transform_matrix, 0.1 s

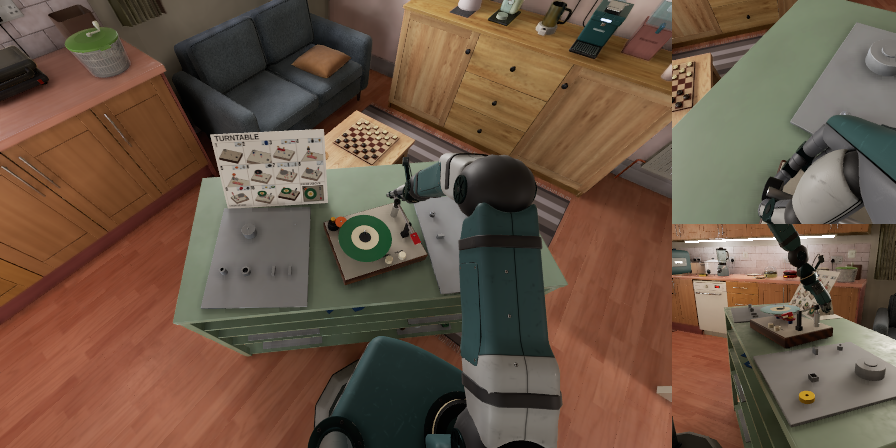R 619 360 124, 2 70 -71, 65 -55 -52, 8, tips 16 31 124, 15 64 125, 6 45 63. Base. Head 32 58. Camera -1 210 903, 45 28 -85, 53 -85 0
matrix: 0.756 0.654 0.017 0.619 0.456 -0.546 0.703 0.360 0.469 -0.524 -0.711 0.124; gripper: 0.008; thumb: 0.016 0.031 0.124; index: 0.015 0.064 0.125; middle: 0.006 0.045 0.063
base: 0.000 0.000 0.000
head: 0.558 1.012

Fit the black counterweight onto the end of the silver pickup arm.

matrix: 0.758 0.651 0.020 0.616 0.453 -0.549 0.702 0.357 0.468 -0.523 -0.712 0.123; gripper: 0.000; thumb: 0.017 0.044 0.120; index: 0.017 0.050 0.121
head: 0.561 1.012
